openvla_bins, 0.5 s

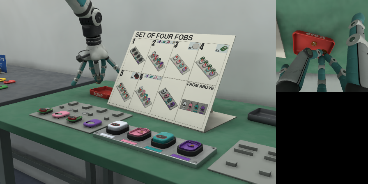R -160 -53 1330, 8 92 38, -10 -38 92, 5, tips 0 -11 146, 102 -34 138, 7 11 148, -5 6 146, -102 -34 138. Base. Camera 1138, -1 -97 -24

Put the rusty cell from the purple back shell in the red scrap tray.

138 155 145 128 131 129 0 128 128 128 128 128 128 128 128 128 128 128 128 128 128 128 128 128 128
